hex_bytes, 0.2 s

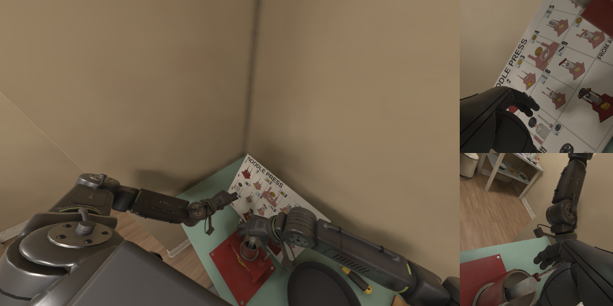R 76 562 166, 0 100 1, -93 0 37, 69, tips 12 -2 104, 20 80 105, 5 80 105, -8 34 55, -18 33 49. L -5 654 345, 22 87 45, -81 42 -41, 69, tips 13 2 105, 20 -80 106, 5 -80 105, -8 -34 55, -18 -33 50. Base. Camera 801, 0 70 71, 100 0 0

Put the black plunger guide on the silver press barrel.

7D87CA68D7D077F85723F8008008008008008008008008008008008007FD80080C800800800800800800236800800800800800800800800800800800800800800800800800800
